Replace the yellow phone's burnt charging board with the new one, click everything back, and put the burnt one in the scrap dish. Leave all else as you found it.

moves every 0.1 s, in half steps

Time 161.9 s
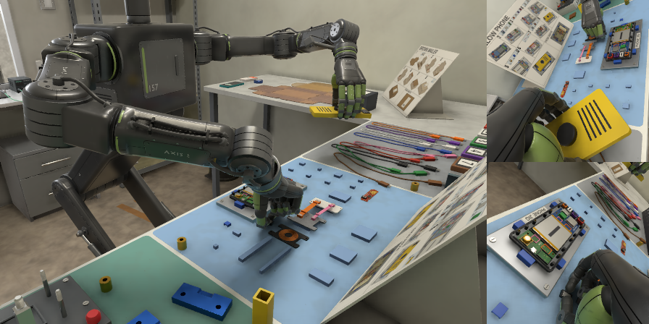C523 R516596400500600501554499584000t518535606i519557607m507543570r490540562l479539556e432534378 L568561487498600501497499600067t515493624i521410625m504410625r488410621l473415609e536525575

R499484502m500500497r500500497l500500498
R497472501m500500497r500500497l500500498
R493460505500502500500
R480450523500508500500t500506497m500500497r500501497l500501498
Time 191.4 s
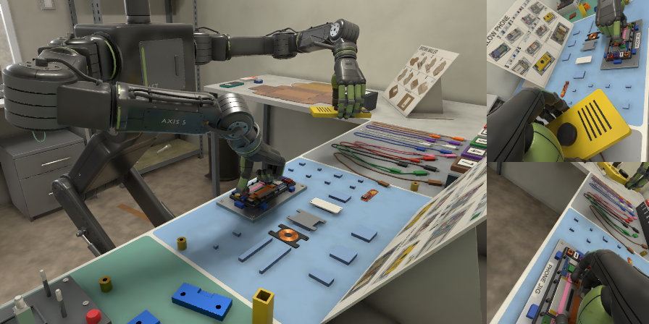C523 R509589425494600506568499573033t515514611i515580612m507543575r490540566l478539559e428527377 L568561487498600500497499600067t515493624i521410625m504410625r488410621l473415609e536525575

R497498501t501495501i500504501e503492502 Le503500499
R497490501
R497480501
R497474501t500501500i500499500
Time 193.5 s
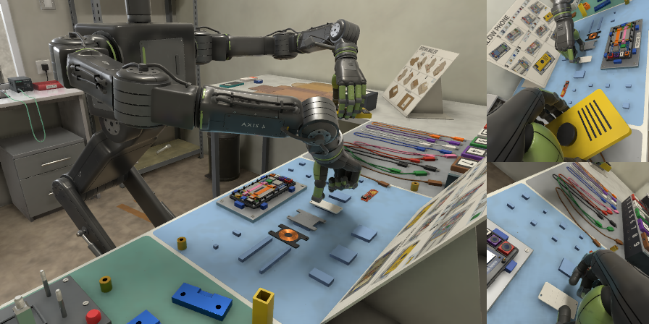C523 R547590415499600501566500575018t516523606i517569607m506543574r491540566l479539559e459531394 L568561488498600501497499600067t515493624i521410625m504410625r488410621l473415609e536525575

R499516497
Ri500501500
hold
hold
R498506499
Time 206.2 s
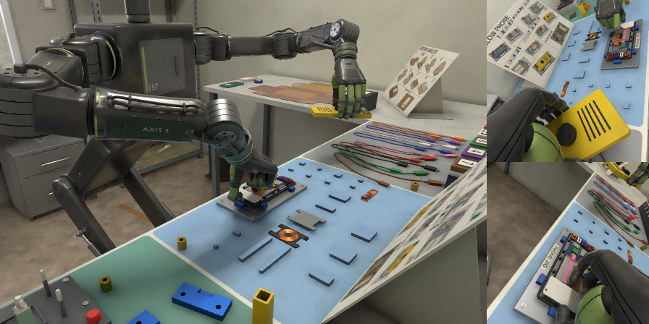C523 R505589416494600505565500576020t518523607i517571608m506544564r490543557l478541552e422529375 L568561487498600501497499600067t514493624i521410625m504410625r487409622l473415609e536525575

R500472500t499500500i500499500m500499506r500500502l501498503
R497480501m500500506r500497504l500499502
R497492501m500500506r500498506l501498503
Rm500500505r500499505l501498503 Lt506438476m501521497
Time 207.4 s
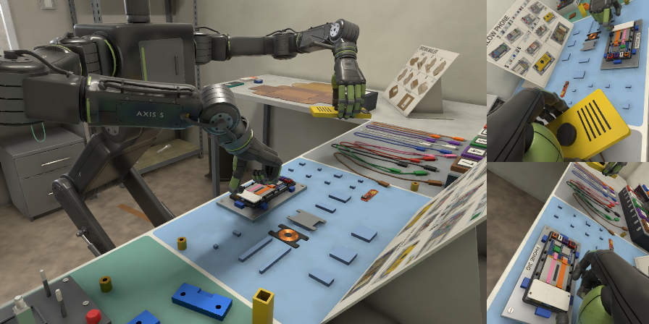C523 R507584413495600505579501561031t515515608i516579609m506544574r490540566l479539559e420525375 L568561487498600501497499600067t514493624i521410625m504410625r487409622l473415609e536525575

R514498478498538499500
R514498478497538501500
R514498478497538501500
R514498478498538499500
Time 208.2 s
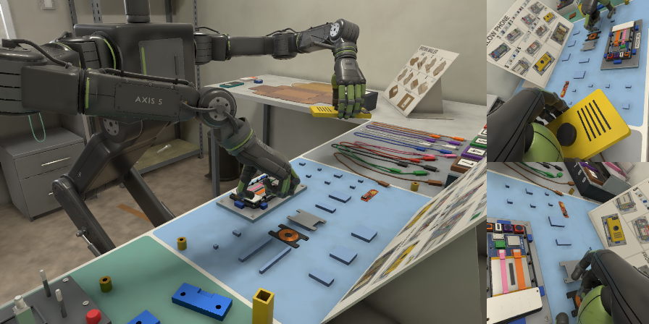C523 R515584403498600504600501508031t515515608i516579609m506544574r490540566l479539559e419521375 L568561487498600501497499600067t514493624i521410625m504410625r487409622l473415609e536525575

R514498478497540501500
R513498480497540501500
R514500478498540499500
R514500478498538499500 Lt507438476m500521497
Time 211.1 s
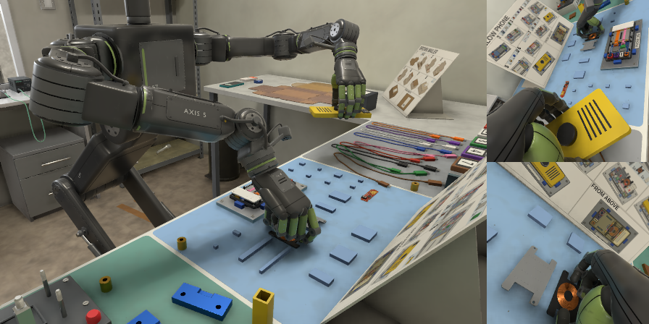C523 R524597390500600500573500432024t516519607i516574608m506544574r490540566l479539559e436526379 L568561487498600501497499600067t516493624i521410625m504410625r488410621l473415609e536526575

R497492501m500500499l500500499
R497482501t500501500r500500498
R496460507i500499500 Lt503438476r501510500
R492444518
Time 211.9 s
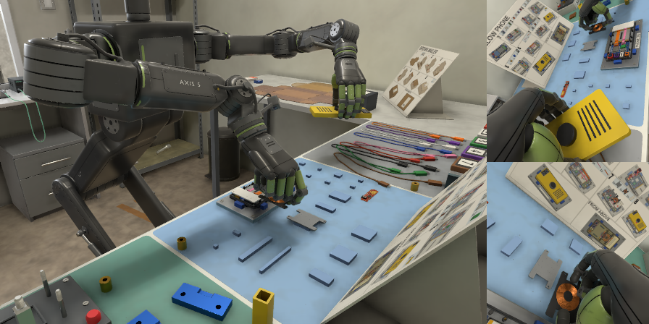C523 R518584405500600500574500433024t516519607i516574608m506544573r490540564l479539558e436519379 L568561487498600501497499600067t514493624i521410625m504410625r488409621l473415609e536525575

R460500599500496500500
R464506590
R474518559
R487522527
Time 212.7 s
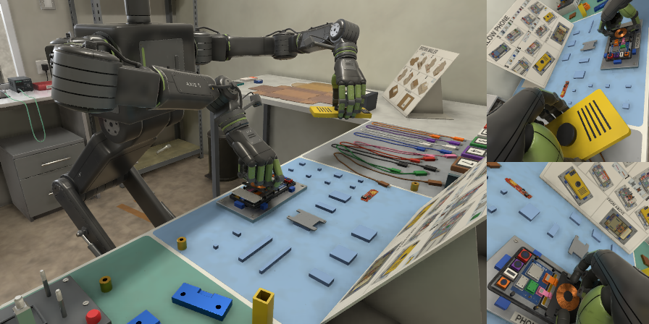C523 R511588424500600500575500434024t516519607i516574608m506544573r490540564l479539558e443522383 L568561487498600501497499600067t514493624i521410625m504410625r488409621l473415609e536526575

R497500498504500497500
R497502496508500493500
R497502496510500490500e476504486
R497502498510500490500
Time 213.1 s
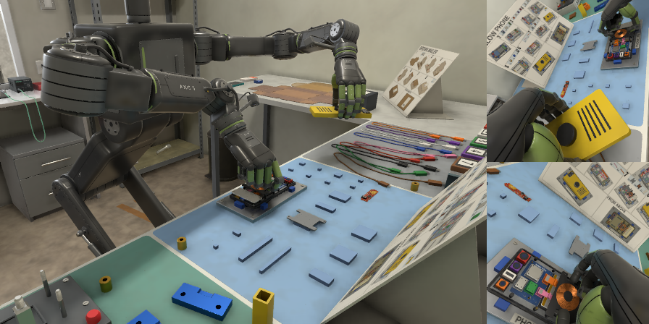C523 R511589424505600506575500434024t516519607i516574608m506544573r490540564l479539558e440523381 L568561487498600500497499600067t514493624i521410625m504410625r488409621l473415609e536525575

R496504500
R498506499
R498504499
hold
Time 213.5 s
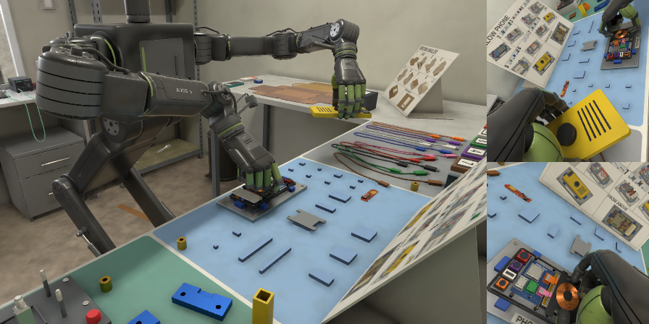C523 R511590424507599508575500434024t516519607i516574608m506544573r490540564l479539558e438524380 L568561487498600501497499600067t514493624i521410625m504410625r488409621l473415609e536525575

hold
hold
hold
R496500500
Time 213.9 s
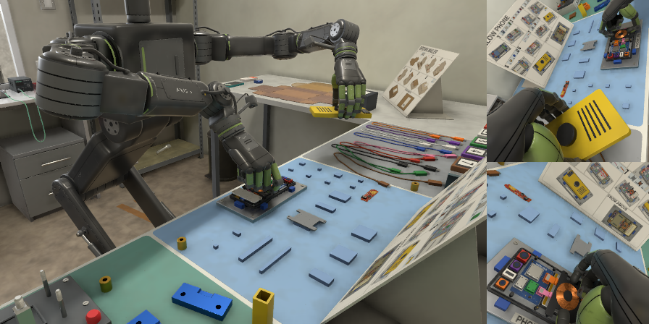C523 R511590424507599508575500434024t516519607i516574608m506544573r490540564l479539558e438524380 L568561487498600501497499600067t514493624i521410625m504410625r488409621l473415609e536525575

hold
Lt506438476r500510500
hold
hold
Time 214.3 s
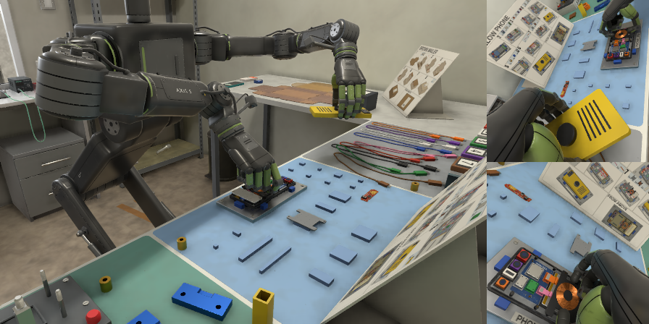C523 R511590424507599508575500434024t516519607i516574608m506544573r490540564l479539558e438524380 L568561487498600501497499600067t515493624i521410625m504410625r488410621l473415609e536525575

hold
Ri500499500
Rt500498500i500502500
Rt499496502i499504500
hold
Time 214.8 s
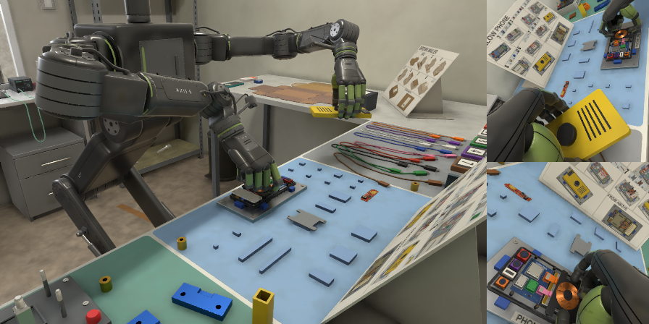C523 R510590424506600508575500434027t516517607i516575608m506544573r490540564l479539558e438524380 L568561487498600501497499600067t515493624i521410625m504410625r488410621l473415609e536525575

Rt500499500i500503500
Rt500500499m500500501r500500501l500500501
hold
Rr500500501
Rr500500501
R498492499
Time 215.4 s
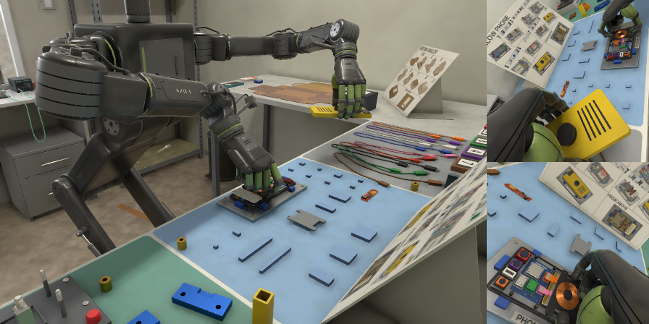C523 R511590424507599508575500434030t516516607i516578608m506544574r490540566l479539559e438524380 L568561487498600501497499600067t515493624i521410625m504410625r488410621l473415609e536525575

R498482499
R497480501
hold
Rm500500501
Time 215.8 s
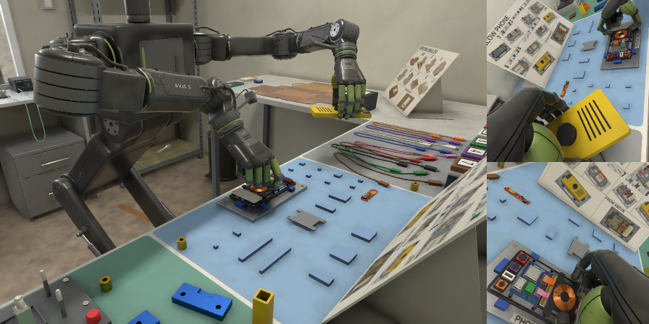C523 R510587424507599508575500434030t516516607i516578608m506544574r490540566l479539559e438523380 L568561487498600501497499600067t515493624i521410625m504410625r488410621l473415609e536525575

hold
hold
R505496496495500497500i500499500m500500499
R510494490488500493500r500500499l500500499
R520494481480500491500r500501500l501500500
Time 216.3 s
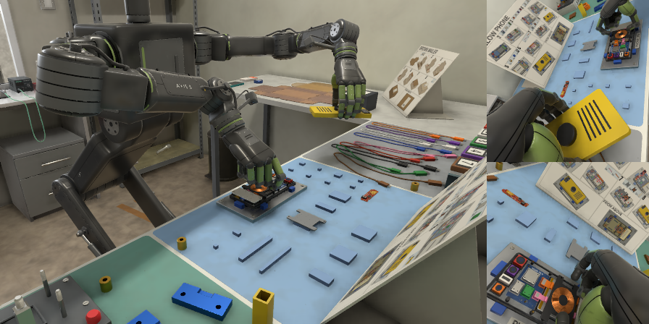C523 R512587422509600503575496434030t516516607i516578608m506544574r490540566l478539559e439523381 L568561487498600501497499600067t515493624i521410625m504410625r488410621l473415609e536525575

R526494478475500488500r500500499
R521498482478502490500t500501499i500499500m500500501r500500501l500500501
R513504489485502494500t500500501m499500500r500500499l499500500
R506510494491500495500t500500501m500500499l500500499e512504507
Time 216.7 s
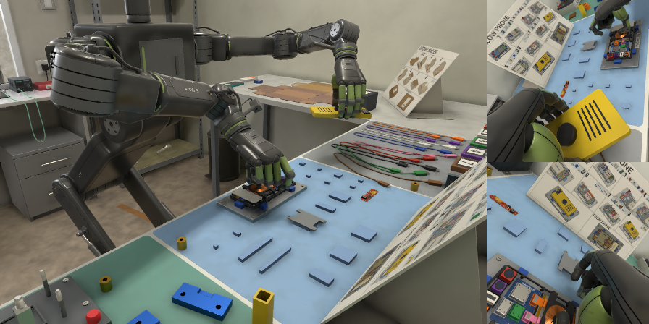C523 R517587418515598488574481435029t516516607i516577608m506543574r490540566l478539559e443524383 L568561487498600501497499600067t515493624i521410625m504410625r488410621l473415609e536525575

R499516497t500501499m500500501r500500501l501500500e507504504
R496520500500500500500m500500501r500500501
R497524498l500500501
R497530496t502499500
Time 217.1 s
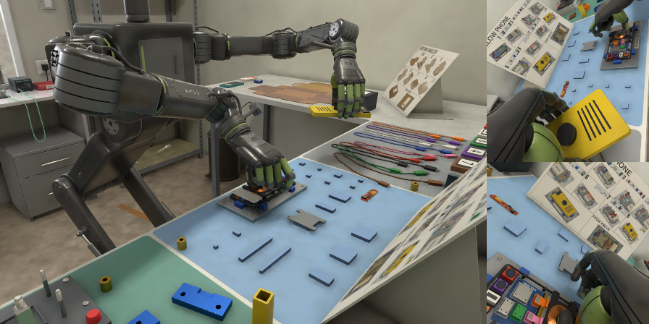C523 R517588419516598487574479436026t514519606i516577608m506543574r490540566l479539559e444524383 L568561488498600500497500600067t515493624i521410625m504410625r488410621l473415609e536525575

R498536495
R497536494t503498501
R498538492t504497501
R498530492
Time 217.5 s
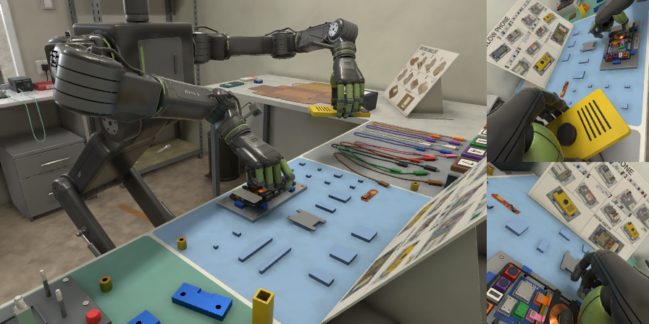C523 R517589419516598488574480436025t514520605i516577608m506543574r490540566l478539560e444524383 L568561488498600500497500600067t515493624i521410625m504410625r488410621l473415609e536525575

R498520492t505497502
R498502495t505496502
R497482498
R489470508t503496501e497484498
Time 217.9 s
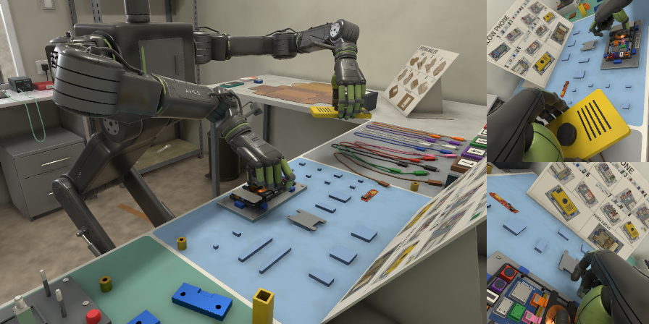C523 R517588418515598488574481436028t518517607i516577608m506543574r490540566l478539560e443524383 L568561487498600501497499600067t515493624i521410625m504410625r488410621l473415609e536525575

R481466514t499499500e497482498
R482478513t497501500e498488499
hold
hold
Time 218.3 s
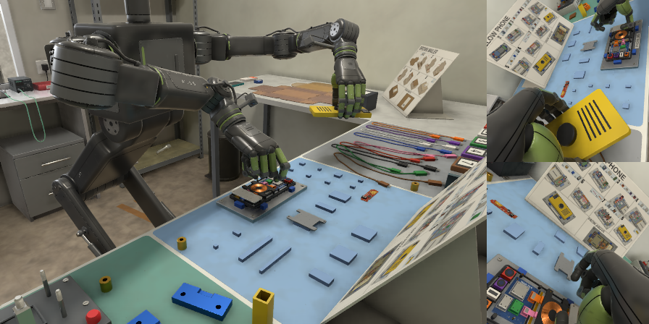C523 R514583420516598487574479436028t517517607i516577608m506543574r490540566l478539560e443521383 L568561488498600500497500600067t515493624i521410625m504410625r488410621l473415609e536525575

hold
R501490498t500498500i500502500
R505482496502500501500
R523488476504500505500
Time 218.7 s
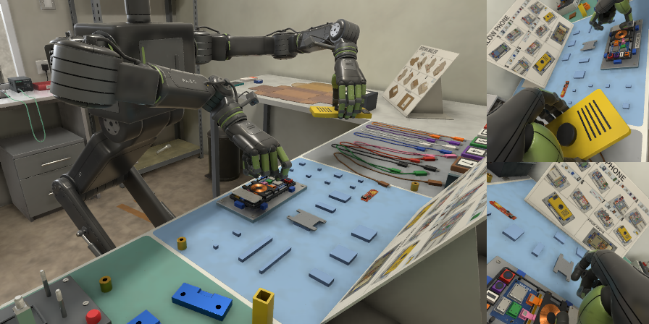C523 R515582420515598487574480436030t516516607i516578608m506543574r490540566l478539560e443520383 L568561487498600501497499600067t515493624i521410625m504410625r488410621l473415609e536525575

R543500455509500509500
R560508437513500514500t499500500e498494499
R569512431514498517500e510496506
R564522435513498514500e521506512
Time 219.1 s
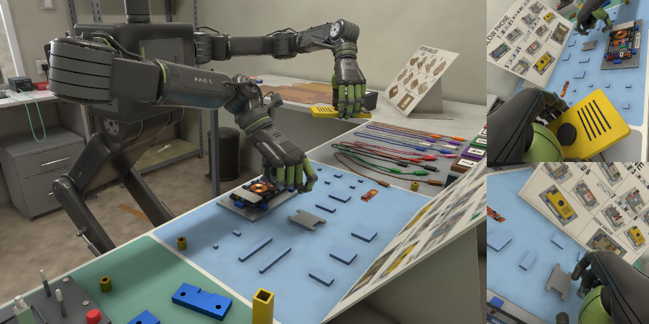C523 R527583408505600495576493435031t516515607i516579608m506543574r490540566l478539560e443519383 L568561487498600501497499600067t515493624i521410625m504410625r488410621l473415609e536525575

R552536449510500510500
R528538470506500506500
R509528489
R499516497
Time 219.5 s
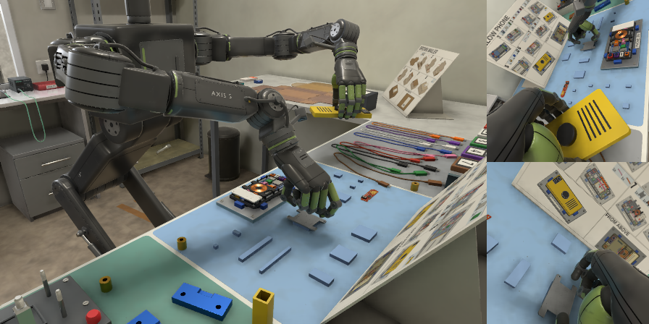C523 R534591401500600501576501435031t516515607i516579608m506543574r490540566l478539560e447523385 L568561487498600501497499600067t515493624i521410625m504410625r488410621l473415609e536526575

hold
hold
hold
R496508503500504500500
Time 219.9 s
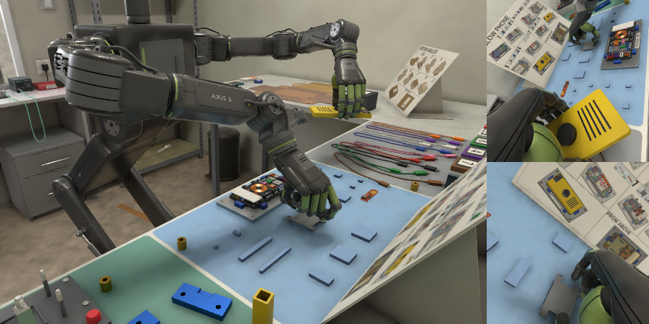C523 R535592401500600501576500435031t516515607i516579608m506543574r490540566l478539560e447524385 L568561487498600501497499600067t515493624i521410625m504410625r488410621l473415609e536526575

R495516502500508500500
R496518500
R497514501
hold
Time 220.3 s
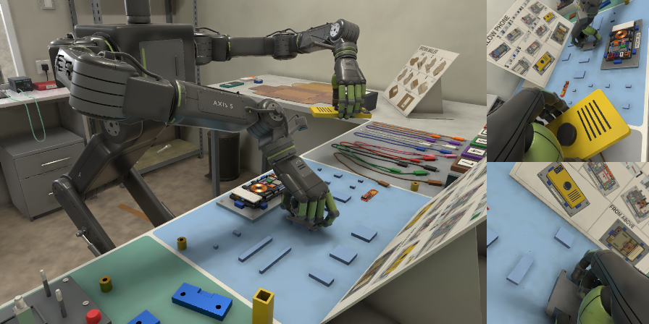C523 R534595401500600501574500432031t516515607i516579608m506543574r490540566l478539560e448526385 L568561487498600501497499600067t515493624i521410625m504410625r488410621l473415609e536526575

R497500501
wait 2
Rt501505499i500495500
R498498499
Ri501495500
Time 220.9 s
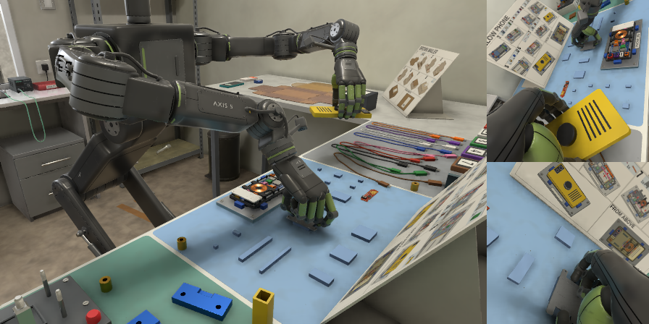C523 R534595401500600501574500432025t516519606i516575608m506543574r490540566l478539560e448526385 L568561487498600501497499600067t515493624i521410625m504410625r488410621l473415609e536526575

Rt501504500i501495500
Rt500501500i500498499
Rt500503499i500496498m500500498r500500498l500500498
Rm500500497r500500497l501500497
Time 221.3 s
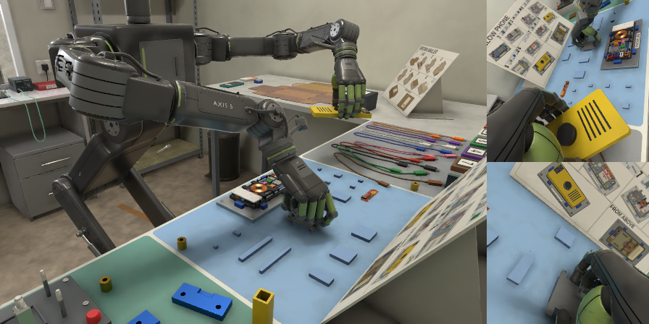C523 R534595401500600501574500432025t517519607i516574607m506544573r490540565l478539559e448526385 L568561487498600501497499600067t515493624i521410625m504410625r488410621l473415609e536526575

Rt500505499i501495499m500500497r500500497
R497496501i501494499m500500497r500500497l501501497
R498488499t500506498m500500497r500500497
R496474503t500507498i501493498m500500497r500500497l500500498
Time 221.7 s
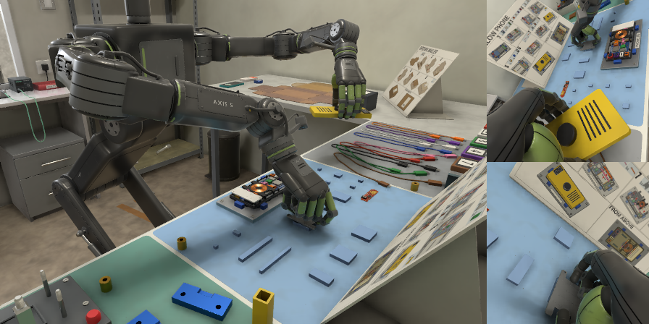C523 R534594401500600501574500432024t517519607i517574608m506544569r490540561l479540555e448526385 L568561487498600501497499600067t515493624i521410625m504410625r488410621l473415609e536526575

R492456509t500508498i501492498m500500497r500500497l500500498
R482448531503500499500e495474497
R468456562504498497500i501492497m500500497r500501497l500501498e493476496
R458470584505498496500e497484498
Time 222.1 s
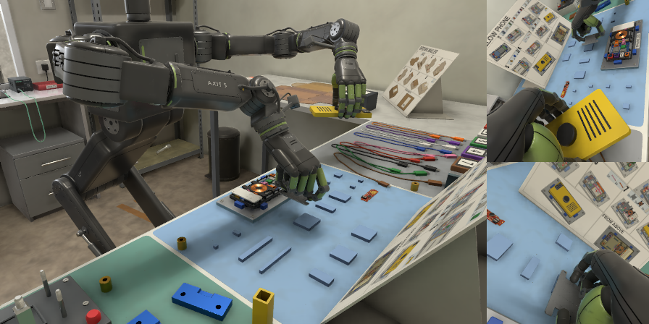C523 R529585411501600502574501433024t516519607i516574608m506544566r490541558l479540553e446521385 L568561487498600500497499600067t515493624i521410625m504410625r488410621l473415609e536525575

R453488593506498494500m501500497l500501498e503496502
R454498591506498494500m500501498r499501499e513500510
R456506587506498497500
R464512569505498498500
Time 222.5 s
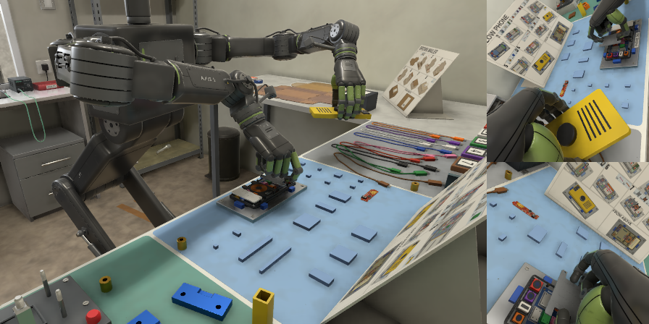C523 R520585430505600506575500434025t517519607i516574608m506545563r490542557l478541551e448521386 L568561488498600501497499600067t515493624i521410625m504410625r488410621l473415609e536526575

R479514538m500501499r500501499l500501499
R490518513
R496510503
hold
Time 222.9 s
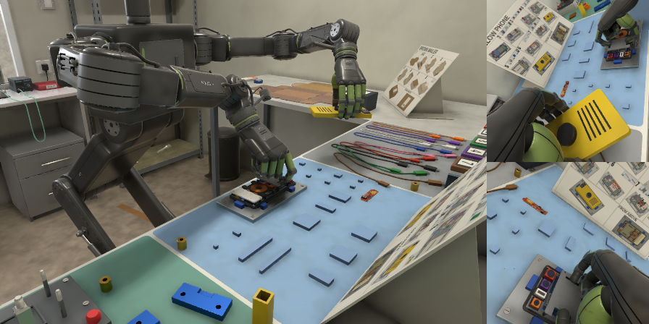C523 R519588433505600507575501434025t517519607i516574608m506545563r490542556l478542551e450523387 L568561487498600501497499600067t515493624i521410625m504410625r488410621l473415609e536526575

hold
R498502499497500501500
R498506499496500503500
R498508499
R498508499
